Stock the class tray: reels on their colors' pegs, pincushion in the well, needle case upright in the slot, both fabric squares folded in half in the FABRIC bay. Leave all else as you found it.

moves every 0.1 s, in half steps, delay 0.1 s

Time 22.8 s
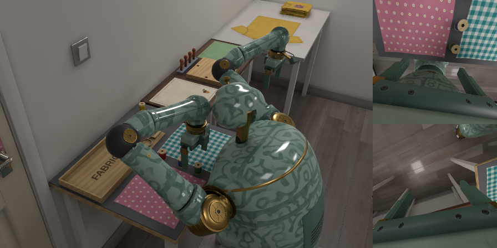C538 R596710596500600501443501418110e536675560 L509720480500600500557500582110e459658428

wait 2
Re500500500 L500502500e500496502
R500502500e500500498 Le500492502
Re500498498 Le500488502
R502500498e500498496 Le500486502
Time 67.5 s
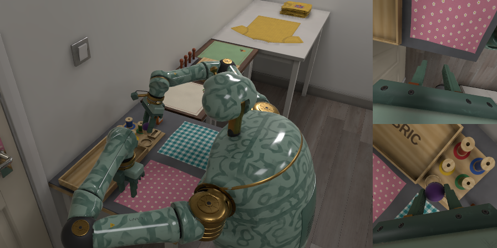C538 R458735541473595486452499588042e540684578 L455724444500600500589500454036e439686375

hold
hold
hold
R500500500
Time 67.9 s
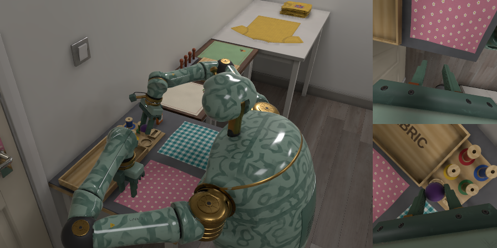C538 R457735539472595484449500586042e539684577 L455724444500600500589500454036e439686375

R500504500
R502512500
R502524500
R502538500
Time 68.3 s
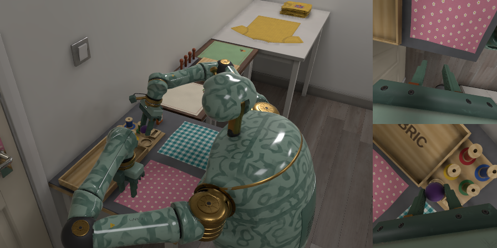C538 R457738539473595484449500586042e539686577 L455724444500600500589500454036e439686375

R500540498
R500532498
R500524500
R502522500
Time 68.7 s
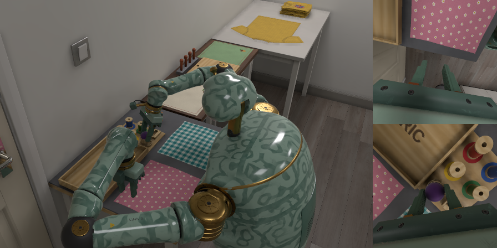C538 R457746539473595484449500586042e538689577 L455724444500600500589500454036e439686375

R502518500
R502516500
R502512500
hold
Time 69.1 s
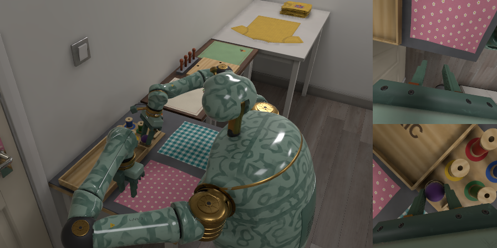C538 R457749539472595484449500586042e538691577 L455724444500600500589500454036e439686375

hold
R500500500
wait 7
R500498500500500500510
R500498500500500500509
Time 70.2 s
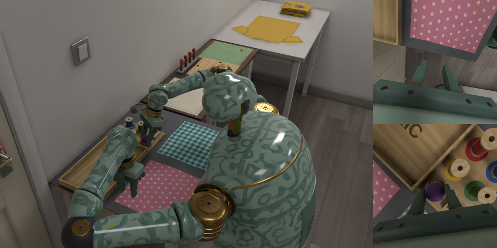C538 R457749539472595484449500586042e538691577 L455724444500600500589500454036e439686375

hold
hold
hold
R502492498
R502480498
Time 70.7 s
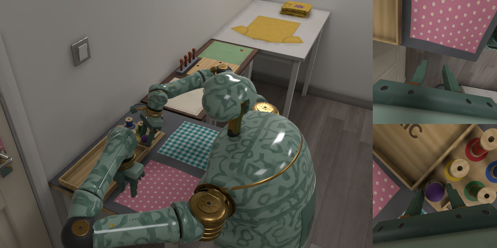C538 R457749539473595484449500586051e538691577 L455724444500600500589500454036e439686375

R505458506500504500500
R506438518500512498500
R512446541502528496500
R518474567501546494500
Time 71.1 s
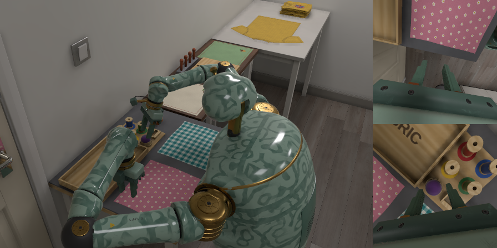C538 R458739542472595486455500589051e539687578 L455724444500600500589500454036e439686375

R524494584502558496500
R524498588502560498507
R524498586502560498500
R524500584502560500500
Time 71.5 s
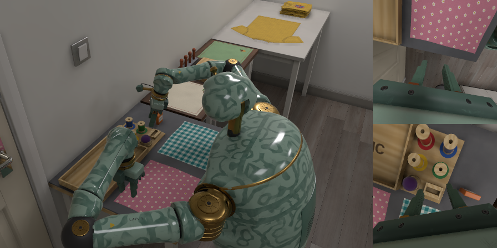C538 R463738562472596500501500600058e549686581 L455724444500600500589500454036e439686375

R522500582502558504500
R521500576502552504500
R517498557500540504500
R511498537500528504500
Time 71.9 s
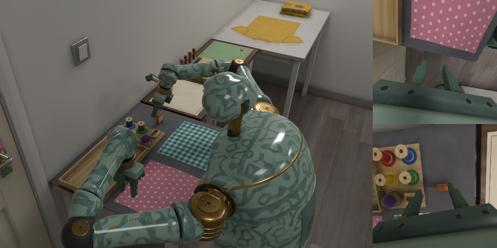C538 R467738578471595512539501592058e555687582 L455724444500600500589500454036e439686375

R506498522502514502500
hold
hold
R502502498500500500500
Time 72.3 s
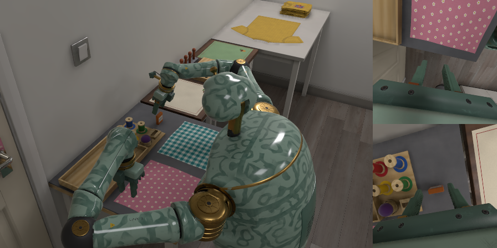C538 R468738581471595514545500590058e556687582 L455724444500600500589500454036e439686375

R502512498
R502526498
R500536498
R500542498
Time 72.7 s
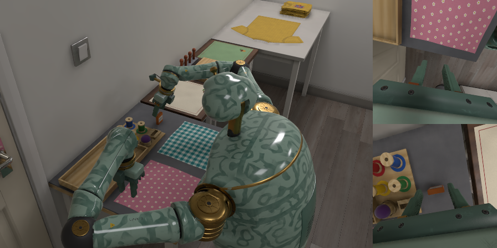C538 R468742580471595514545500589058e556688582 L455724444500600500589500454036e439686375

R500538498e498508500
R502530500
R502514500
R502504500500502500500
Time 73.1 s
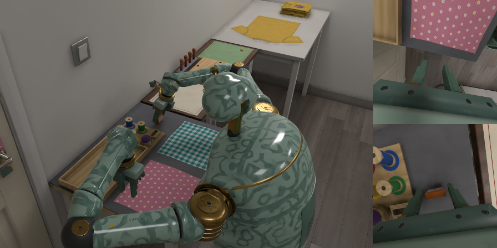C538 R468750580472595514545500589058e555691582 L455724444500600500589500454036e439686375

hold
hold
R500498500500500500460
R500498500500500500460
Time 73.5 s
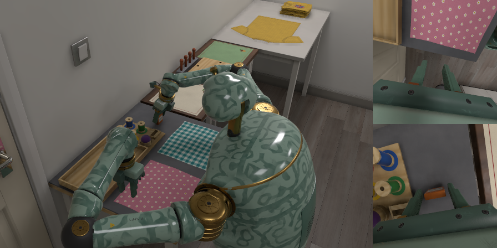C538 R468750580472595514545500589058e555691582 L455724444500600500589500454036e439686375

R502498498500500500460
R502498498500500500490
R502496500500500500490
R500486500500500500490
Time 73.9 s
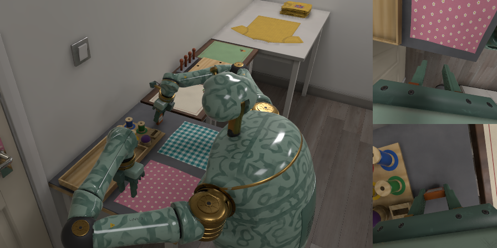C538 R468749580472595514545500589040e555691582 L455724444500600500589500454036e439686375

R500470500
R502446498
R501428490
R496436460
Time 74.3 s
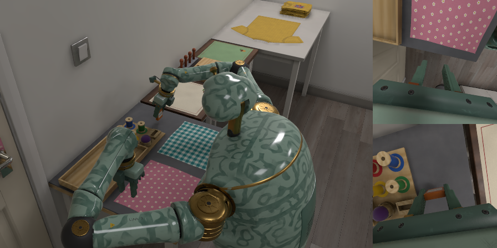C538 R468739580471595514545500589040e556687582 L455724444500600500589500454036e439686375

R489454427
R485476403
R486496397500498500500
R491522421
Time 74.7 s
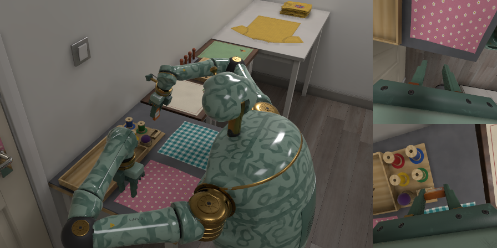C538 R465733561472595515545500589040e548683580 L455724444500600500589500454036e439686375

R494540452
R498542478
R501532494
R502516500
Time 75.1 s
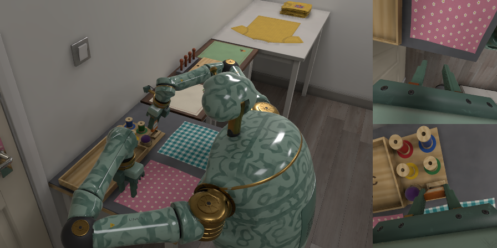C538 R464741554472595514545500589040e545686579 L455724444500600500589500454036e439686375

R500504500
hold
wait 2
R502502500
R500504502
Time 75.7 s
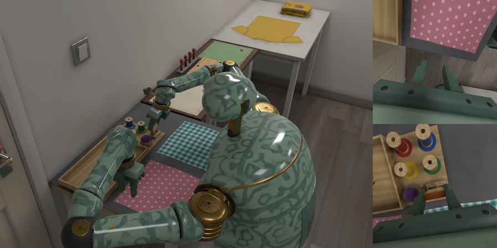C538 R464742554471595514545500589040e545687580 L455724444500600500589500454036e439686375

R500508502500502500500
R500510502
R500510500
R500508500
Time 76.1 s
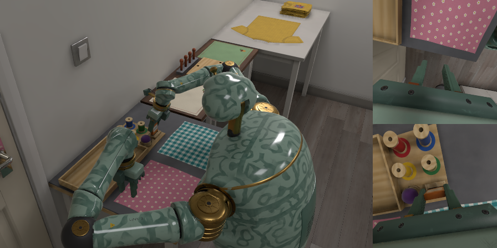C538 R464744555472595514546500589040e544688580 L455724444500600500589500454036e439686375

R502508498
R502510498
R500510500
R500510500
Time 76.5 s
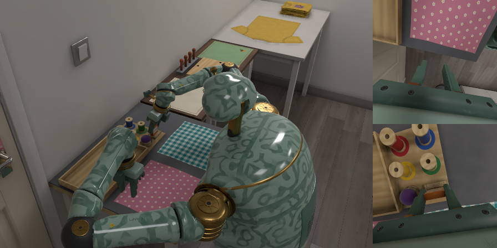C538 R464747555472595514545500589040e544690580 L455724444500600500589500454036e439686375

R502508500
R502504500
R502498500
hold
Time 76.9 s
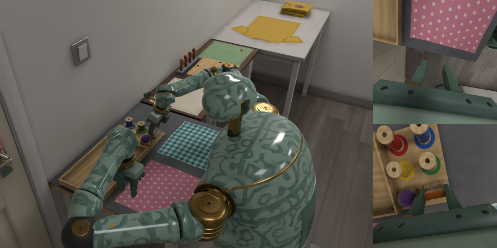C538 R464748555471595514545500589040e544690580 L455724444500600500589500454036e439686375

hold
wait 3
R500498500500500500510
R500498500500500500508 L502500500
L504502502
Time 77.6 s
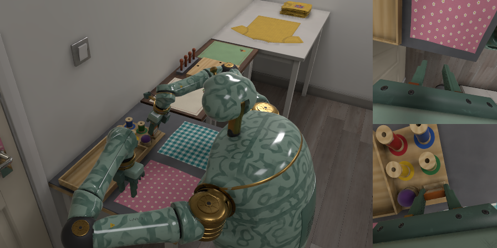C538 R464748555472595514545500589048e544690580 L455724444500600500589500454036e439686375

R502486498 L506506503
R502468498 L508508503
R504442496500504500500 L511510505
R505430489496510500500 L513514507
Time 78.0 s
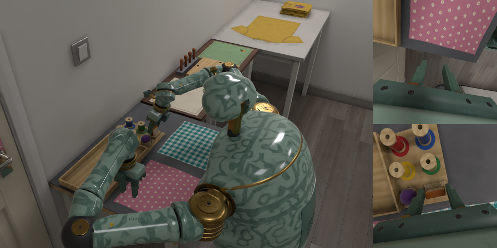C538 R464743555472595514546500589048e544687579 L456726445500600500589500454036e439687377

R515448468490526499500 L517518508
R523476448484546497500 L517522510
R528496437480556496500 L517524510
R530504437480558496488 L517526508
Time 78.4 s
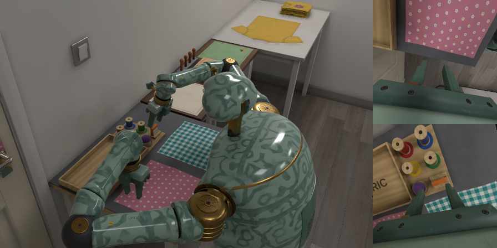C538 R467734548475596513562506578048e543684579 L459730447500600500589500454036e438689379

R530504435481558494500 L517528508
R530504435483560494500 L515526509
R530504435485560493500 L513526507
R530504435485560493500 L513528507
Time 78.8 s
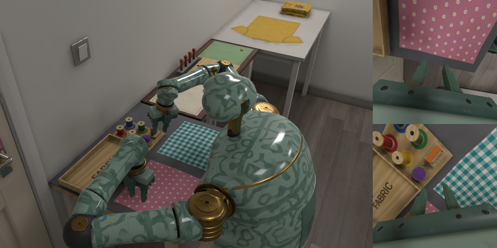C538 R474735533484598508592512537036e536687576 L462737449500600500589500454036e437694383

R530504435485560491500 L513528507
R530504435487560491500 L513528507
R530504435489562491500 L513526505
R530506435491560491500 L511526505
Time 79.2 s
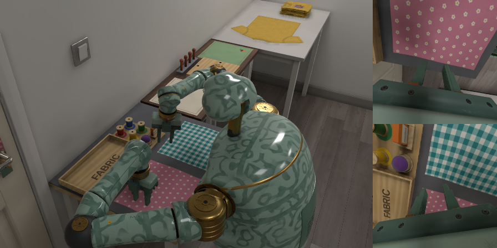C538 R480736520492600504600509498036e530690574 L464742450500600500589500454036e437697384

R532522433493552491500 L509524505
R530540431493542493500e461540473 L508520503
R527554439495528494500 L506514501
R523560450498514498500 L506512501
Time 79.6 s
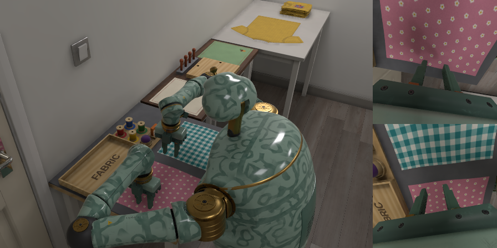C538 R487742504499600501590501457036e520699567 L466748451500600500589500454036e437701386

R515548464 L504508502
R510530479 L504504502
R505514489
R502504498
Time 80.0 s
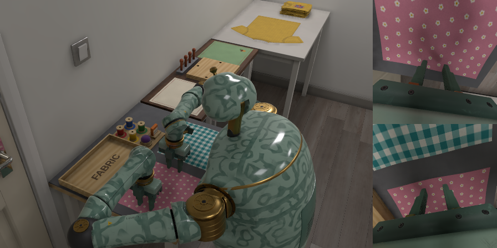C538 R490751498499600500589501454036e518705564 L467750452500600500589500454036e437702387

hold
hold
hold
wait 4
R500506502 L498510500
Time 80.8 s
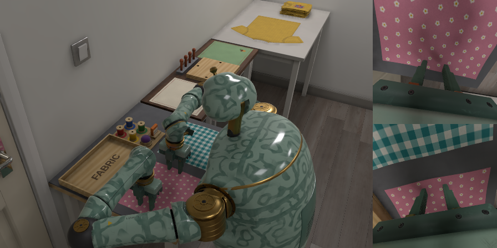C538 R490752498499600500589501454036e518705564 L467750452500600500589500454036e437702387

R498518502500500498500 L496526500
R498524500 L496534498
R500522498 L498528498
R502516500 L502518498
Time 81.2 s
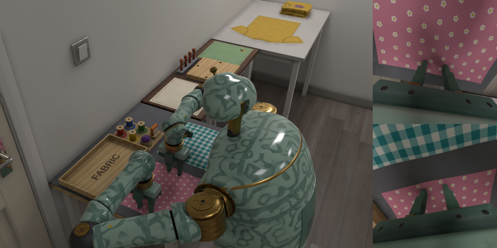C538 R489755498500600500589500454036e518707564 L466754452500600500589500454035e437706386

R502514500 L502514498
R502510500 L502510500
R502508500 L500508500
R502506500500500500490 L500506498498500500490
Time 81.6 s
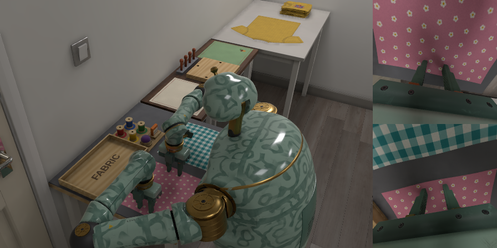C538 R489755498500600500589500454036e518707564 L466754452500600500589500454035e438706386

R502504500500500500490 L500504498500500500490
R502504500500500500490 L502504500500500500490
R500504500500500498490 L502504500498500500490
R500504500500500498491 L500504500498502500490
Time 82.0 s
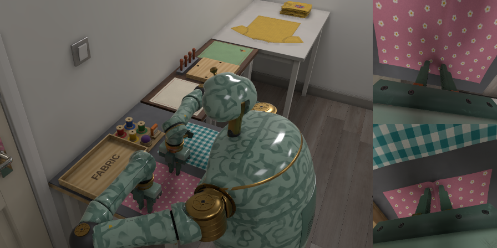C538 R490755498500600500589500454018e518707564 L466754452500600500589500454017e437706386

R500504500500500500491 L500504500500500500491
R502504500500500500495 L500504500500500500492
R502504500500500500495
hold
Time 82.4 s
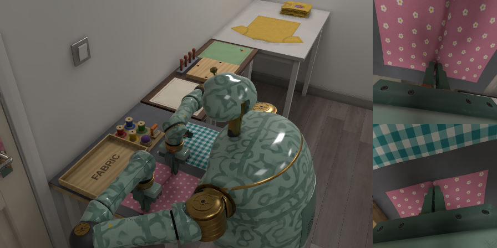C538 R489755498500600500589500454002e518707564 L466754452500600500589500454006e437706386

L500504500500500500495
hold
hold
R502490500 L500490500
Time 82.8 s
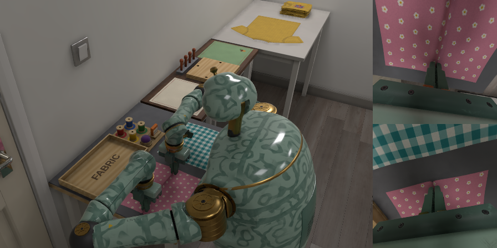C538 R489755498500600500589500454002e518707564 L466754452500600500589500454002e437706386

R502474500 L500474500
R502446500 L500444500
R502422500 L500420500
R496408502 L496408502
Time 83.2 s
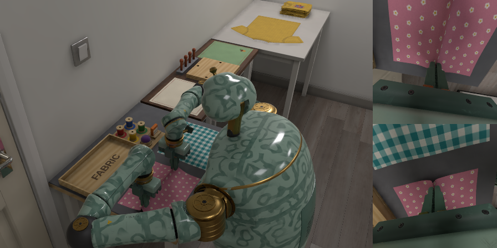C538 R490747498500600500589500454002e517704564 L466746452499600500589501454002e437700387

R486406505 L487406509
R465410517 L466410519e503444508
R444422529 L446424529
R427448537500498500500 L429448537500498500500
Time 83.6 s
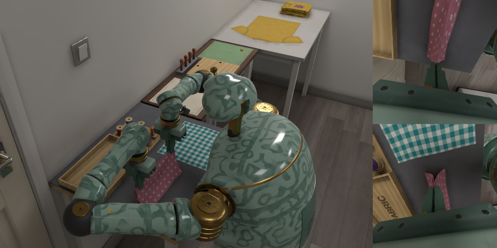C538 R482725502500600500589500454002e516687563 L459724456500600500589500454002e437683389

R420470542502498502500 L418470544500498504500
R416490544503500506500 L414492544503500506500
R418506544503500508500 L418510542505500508500
R423520539505500510500 L423522537505500508500
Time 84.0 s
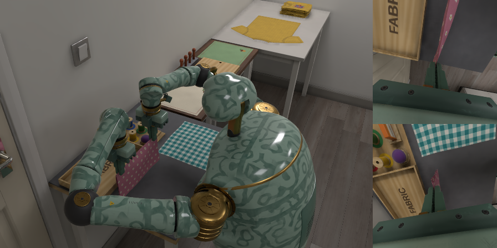C538 R467722510498600501589502454002e516682562 L444720464498600501589502454002e437682393

R429526535505500508500 L429528535503500508500e496542526
R435532534505500508500 L435532532503500508500e497546530
R441536532503500508500 L440538530503500508500
R442540529503500508500 L444542527503500508500
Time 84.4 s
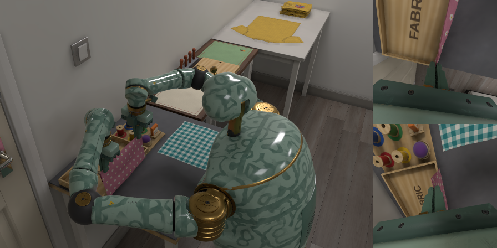C538 R452727517494600503589507455002e513683559 L429726472494600503589507454002e436690400

R444540527503500506500 L446542527503500508500
R448542525505500506500 L448542525
R450544525505500506500 L450544525503500506500
R452544525503500506500 L452546523503500508500
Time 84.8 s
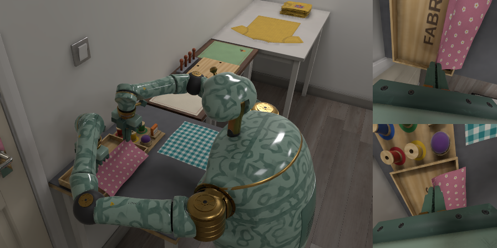C538 R438737524490599505589511455002e508689555 L415735478490599505588511454002e437700408

R454544524503500506500 L456546522
R458542522 L460542520502500504500
R461536518502500504500 L463536517502500504500
R465534517 L465534515
